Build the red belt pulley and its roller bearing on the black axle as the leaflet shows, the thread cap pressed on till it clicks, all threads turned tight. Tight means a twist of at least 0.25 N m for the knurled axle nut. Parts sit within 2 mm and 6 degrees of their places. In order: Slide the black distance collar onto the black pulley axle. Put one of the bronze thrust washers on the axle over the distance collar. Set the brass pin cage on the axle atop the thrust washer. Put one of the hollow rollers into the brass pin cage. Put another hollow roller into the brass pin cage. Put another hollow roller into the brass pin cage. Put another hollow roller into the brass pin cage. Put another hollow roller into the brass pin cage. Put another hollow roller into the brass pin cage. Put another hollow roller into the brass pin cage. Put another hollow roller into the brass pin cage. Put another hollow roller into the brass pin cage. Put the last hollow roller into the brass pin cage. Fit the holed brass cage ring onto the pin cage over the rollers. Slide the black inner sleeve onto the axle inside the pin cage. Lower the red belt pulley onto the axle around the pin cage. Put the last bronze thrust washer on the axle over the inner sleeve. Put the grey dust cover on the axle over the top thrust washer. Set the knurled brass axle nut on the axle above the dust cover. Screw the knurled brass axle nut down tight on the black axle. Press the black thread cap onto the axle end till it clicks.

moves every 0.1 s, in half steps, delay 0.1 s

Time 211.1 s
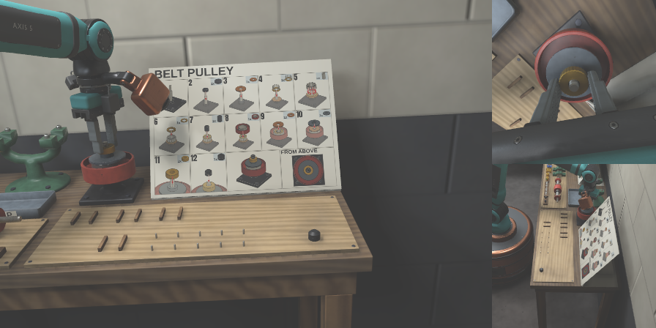C521 R422578484500600500555500583037

R500498496500618500500
R500498496500618500500
R500498496500620500500
R501496497500614500500
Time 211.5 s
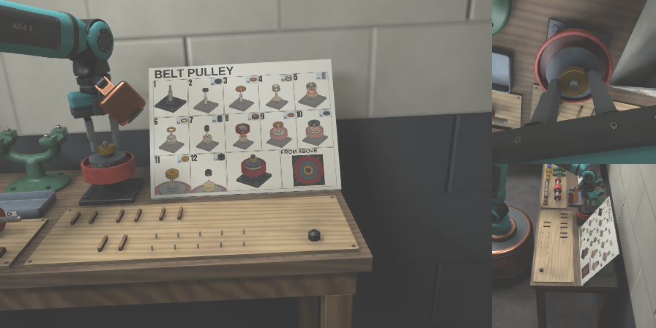C521 R422578484500600500592500540037

R501496497500582500500
R501496497500546500500
hold
hold
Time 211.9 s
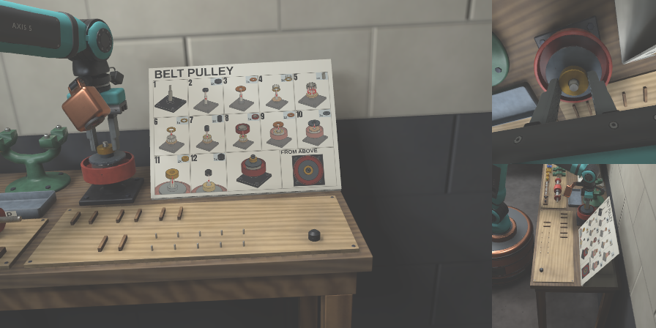C521 R422578484501600500600499491037

hold
hold
R501496497500504500510
R501496497500504500509
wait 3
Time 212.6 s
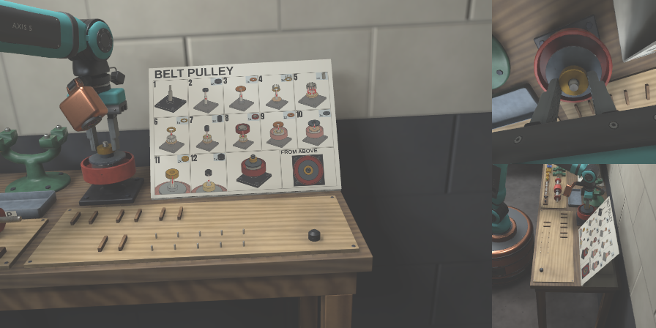C521 R422578484500600500599499490037

hold
R501484497
R499462498
R513442491501498502500
